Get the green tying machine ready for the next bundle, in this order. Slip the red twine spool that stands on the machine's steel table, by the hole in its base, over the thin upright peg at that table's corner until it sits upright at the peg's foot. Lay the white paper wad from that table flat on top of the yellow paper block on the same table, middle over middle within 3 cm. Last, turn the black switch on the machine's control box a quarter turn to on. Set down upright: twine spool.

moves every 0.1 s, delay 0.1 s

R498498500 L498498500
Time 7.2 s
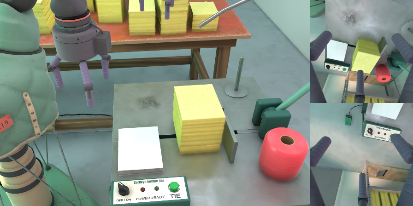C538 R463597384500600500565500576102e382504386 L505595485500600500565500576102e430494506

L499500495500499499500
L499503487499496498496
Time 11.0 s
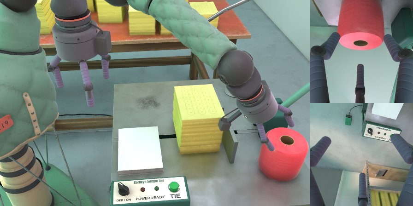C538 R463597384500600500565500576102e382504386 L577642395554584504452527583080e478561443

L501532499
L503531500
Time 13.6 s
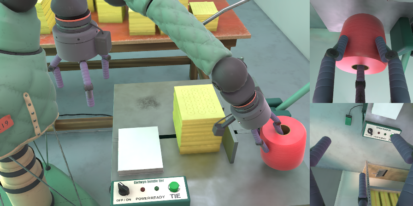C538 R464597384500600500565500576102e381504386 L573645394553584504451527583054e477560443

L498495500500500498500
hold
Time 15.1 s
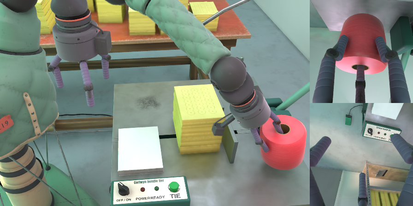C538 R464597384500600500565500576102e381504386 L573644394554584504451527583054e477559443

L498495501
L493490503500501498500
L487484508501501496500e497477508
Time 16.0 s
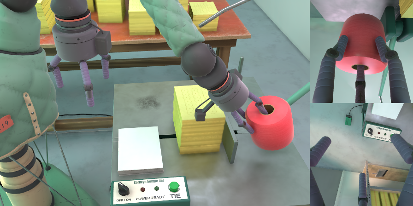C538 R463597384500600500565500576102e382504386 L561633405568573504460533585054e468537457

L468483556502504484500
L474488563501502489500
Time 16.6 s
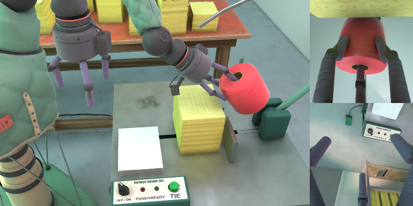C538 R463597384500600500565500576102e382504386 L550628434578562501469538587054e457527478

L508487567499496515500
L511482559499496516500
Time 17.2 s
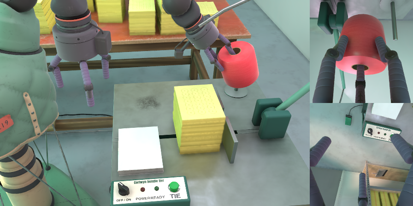C538 R464597384500600500565500576102e382504386 L554623460560580504455529584053e459517490

L516469529498496515500
L517469531498496517500
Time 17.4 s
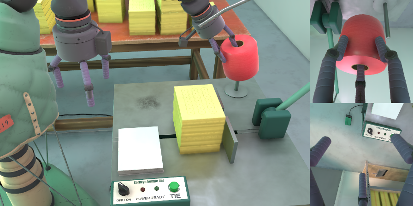C538 R464597384500600500565500576102e382504386 L556619465553585505451526583053e461514492

L519472535498496518500
L520480538497496519500
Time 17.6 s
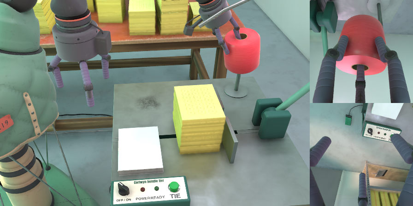C538 R463597384500600500565500576102e381504386 L560614472542591505445520581053e464514494

L518488539497497517500
L514495534497498514500
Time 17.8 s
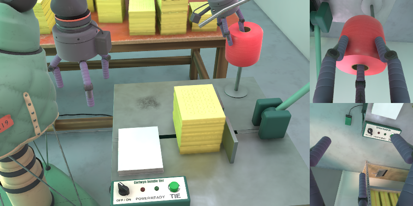C538 R464597384500600500565500576102e381504386 L564611478531595505441515579052e468518495

L509499525498499509500
L504499514499499505500
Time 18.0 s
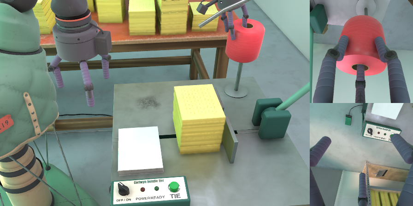C538 R464597384500600500565500576102e381504386 L566611484523597503439511578052e471522496

L501498506500499501490
hold
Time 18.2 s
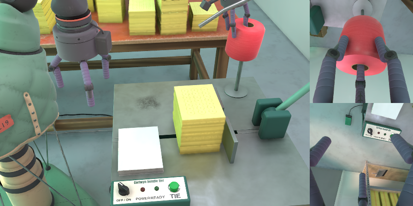C538 R464597384500600500565500576102e381504386 L567611486520598503438510578052e472523496

hold
hold
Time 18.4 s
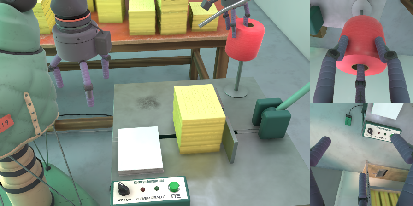C538 R463597384500600500565500576102e381504386 L567611486520598503438510578052e472523496

hold
hold
L498499498501500497500
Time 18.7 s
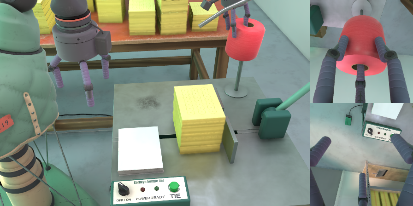C538 R464597384500600500565500576102e381504386 L567611486520598503438510578052e472523496

L497504497501500495500
L496511496501500494500
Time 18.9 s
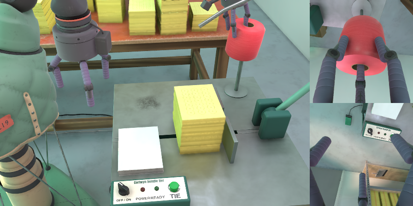C538 R464597384500600500565500576102e381504386 L567612486521598504438511578052e472522496

L496517496501500494500
L496526499501500498500
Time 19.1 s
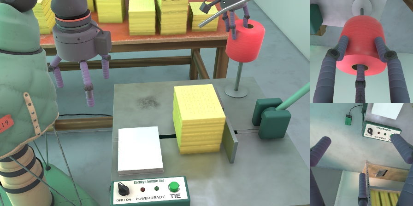C538 R464597384500600500565500576102e381504386 L567613486523597504438512578052e471522496

L495532501500500503500
L494539502499500508500
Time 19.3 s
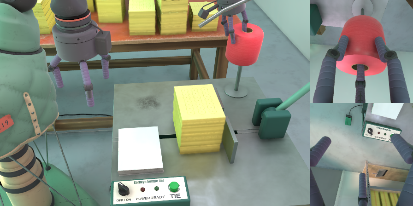C538 R463597384500600500565500576102e381504386 L567617485525597504438513578052e472523496

L494540503498500511500
L494537502498500509500
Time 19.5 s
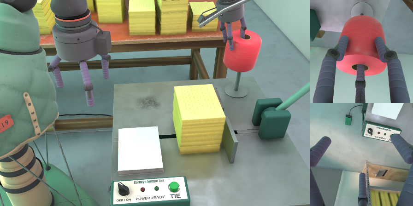C538 R463597384500600500565500576102e382504386 L566624486521598504438510578052e474526496

L495531502499500507500
L496526501499500504500
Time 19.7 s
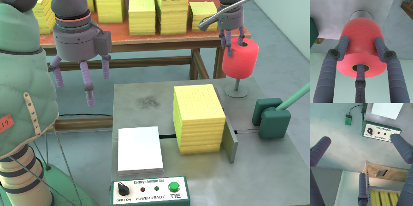C538 R464597384500600500565500576102e381504386 L565632486514599502437507578050e479533496

L497523501500500503490
L498526501500500502500
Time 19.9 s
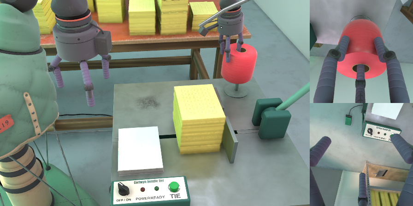C538 R464597384500600500565500576102e381504386 L565637486512599502437506578049e480537496

L499526500
L499524500
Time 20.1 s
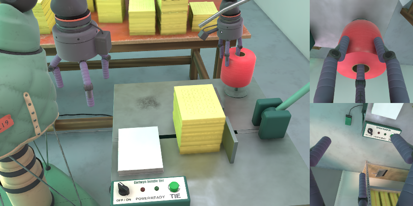C538 R463597384500600500565500576102e381504386 L565641487510599502437505578049e482540495

L499519500500500500500
L499514500
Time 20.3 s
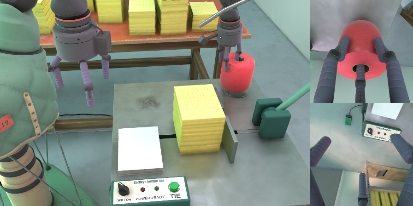C538 R464597384500600500565500576102e381504386 L565646487510600502437504578048e483543495

L499510500
L499506500
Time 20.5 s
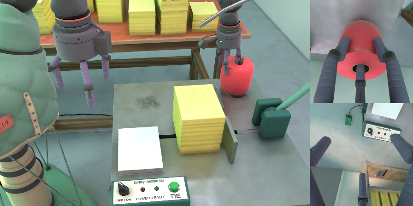C538 R464597384500600500565500576102e381504386 L565649487509600502437504578048e484544495

L499501500
hold
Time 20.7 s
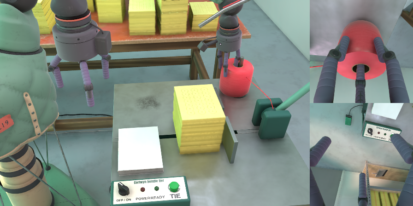C538 R464597384500600500565500576102e381504386 L565650487509600502437504578048e484545495

hold
L498498500500500499500
hold
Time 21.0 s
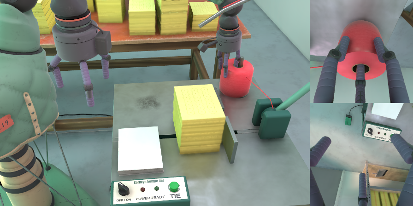C538 R463597384500600500565500576102e381504386 L565651487509600502437504578048e484545495

L498499500
L499498500500500499500
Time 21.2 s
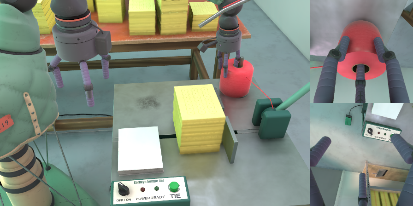C538 R463597384500600500565500576102e381504386 L565651487510600502437505578048e484545495

hold
L499498500
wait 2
R500502500500500499496 L498499500500500500510
R501506500501501498487 L497499499500500500506
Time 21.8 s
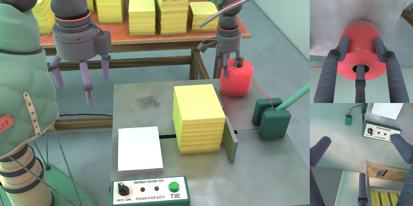C538 R463597384500600500565500576102e382504386 L565651487510600502437505578048e484545495

R503512500502501497500
R505517500502502497476 L497497499
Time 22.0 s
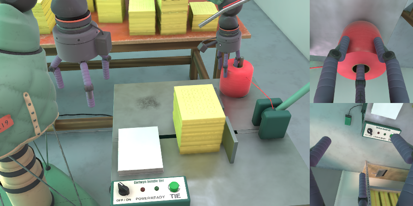C538 R464598384501600501566499575094e382504385 L565651487509600502437505578050e484545495

R508523500503503496500 L497489500
R510528501503503494480 L497481500
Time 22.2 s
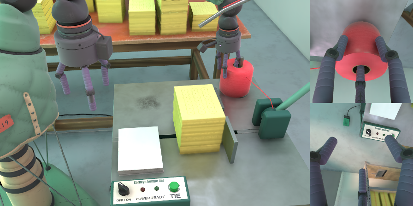C538 R465601384502600502566497575075e383505385 L565651486509600502437505578054e484544495

R512532500504504493500 L491472498498499500500
R513535500505504493477 L482468494496497501506
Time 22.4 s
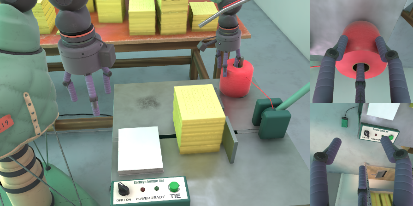C538 R467606384505600504568494573062e385507384 L565648487510600502437505578054e483542496

R514537501505504493500 L464473489493495502500
R513537501505504492476 L443481482491494503507
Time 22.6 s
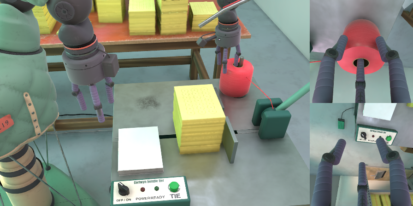C538 R470613384509599506569489572047e387510382 L563644486509600500436506576055e480537497

R512536500505504491500 L433490479490493502500
R513538501505504492476 L430502478490493503511
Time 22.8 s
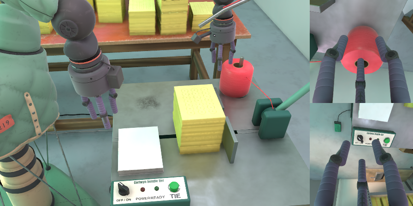C538 R472618384513599509570484570031e389513381 L553640483508600495433509574059e475529498

R516538500504505492500 L431509478490493504500
R515538501504505492478 L430512477489493504504
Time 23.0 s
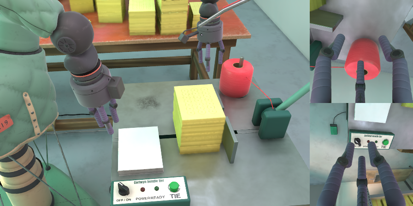C538 R474625384518598511571480568015e392516379 L542641479507599490430512570066e470524500

R514537501505505492500 L431514475489493504500
R513537500505504492500 L432515473488493504503
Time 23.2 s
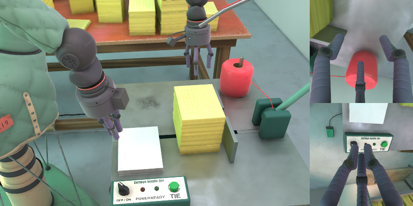C538 R477631384522597513572475565002e394520378 L532644475506599484427515567070e467520501

R514537500505504492500 L435516468488492504500
R514538500504504492500 L439517463487492504500
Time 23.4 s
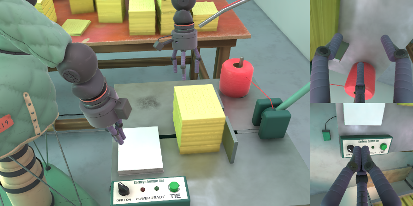C538 R479638385526595515572470563002e397524377 L521646471505597478424518563073e464519501

R514537500504504492500 L443518457487492504500e501499496
R514537500504504492500 L447517452487492504500e505506491
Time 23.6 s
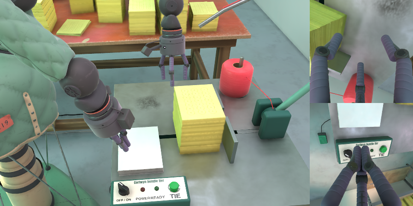C538 R482644385530594517572466560002e399528375 L511649465504596471421520558073e463518501

R514536500504504492500 L451516448488491504500
R513534500504504493500 L455515445488491504500
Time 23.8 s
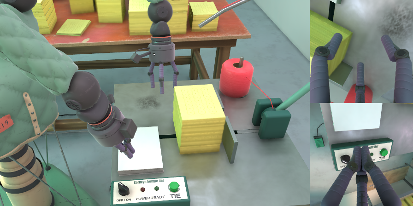C538 R485650385534592519572461558002e402533374 L503653457503594465418523553073e464519499

R510530500504504493500 L458514445488492504500
R508525500504504494500 L462514448488492503500
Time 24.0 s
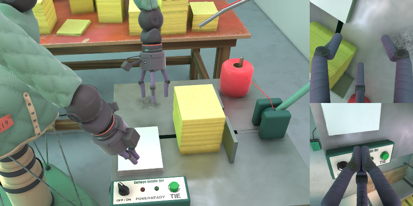C538 R487656385538590520572457555002e404538373 L496655448503591459415524547073e464521496

R505519500503503495500 L470513457489493503500
R503513500502502496500 L478511468490494502500
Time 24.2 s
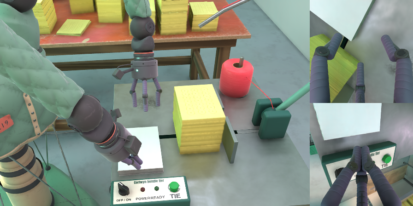C538 R488660385542588521571454553002e405541372 L490658439503589454413525542073e462525493

R501507500 L487507480
R500503500501501498500
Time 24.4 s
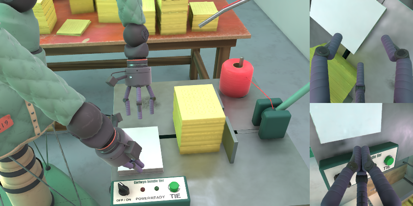C538 R489663385544587522571452552002e405543372 L487660435503586450411526538073e460528492

L497500496498499500500
R499499500
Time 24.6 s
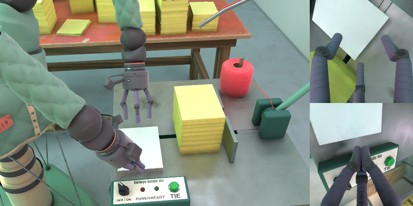C538 R489663385544587522571451551002e405544372 L486661433504585448411526536073e459529492

hold
hold
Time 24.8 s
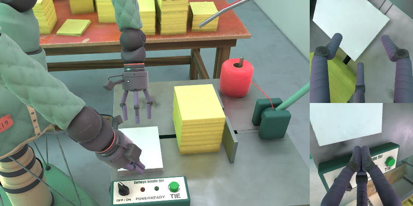C538 R489663385545587522571451551002e405544372 L486661433504585447410526536073e459529492

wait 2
R498497500
R498496501 L498499500
hold
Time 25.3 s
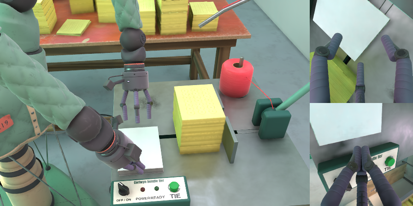C538 R489663385545587522571451551002e404543372 L486661433504585447410526536073e459529492

hold
hold
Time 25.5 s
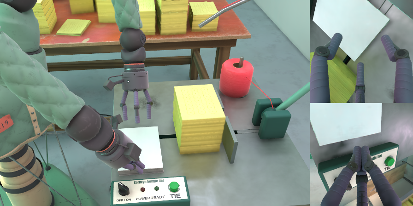C538 R489663385545587522571451551002e404543372 L486661433504585447410526536073e459529492

R498505500 L500505497
R498512501 L501511494500501500500
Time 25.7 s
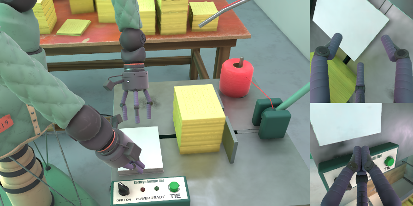C538 R489663385545587522571451551002e405543372 L486661433504585447410526536073e459529492

R498520502500501500500 L501518494
R499522502 L501521495
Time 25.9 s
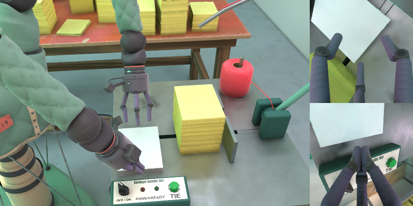C538 R489665385545587522571451551002e405544372 L486663432504585447411526536073e460531491

R498520504 L500519495
R498513505 L499513494
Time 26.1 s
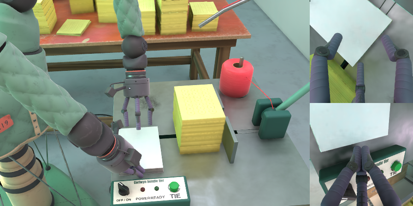C538 R489670386545587522571451550002e406549372 L487668431503585447411526537073e462535490

R498507507 L499507493
R498503508 L499502492
